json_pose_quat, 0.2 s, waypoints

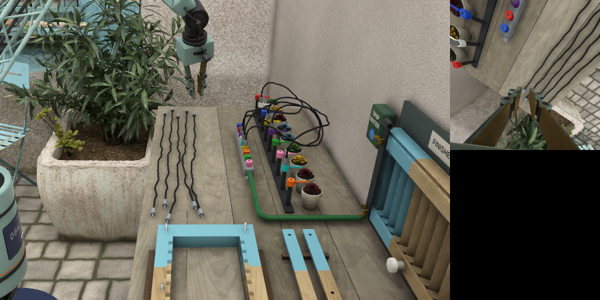R 696 551 143, 5 34 -94, -90 -39 -19, 23. Base. Camera 659 -1165 756, 9 89 -45, 100 -7 5
{"arm": {"position": [0.696, 0.551, 0.143], "rotation": [0.160, -0.830, 0.529, 0.074], "gripper": 0.023}, "base": [0.000, 0.000, 0.000]}

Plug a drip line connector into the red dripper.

{"arm": {"position": [0.693, 0.583, 0.146], "rotation": [0.221, -0.780, 0.565, 0.156]}, "base": [-0.001, 0.000, 0.000]}
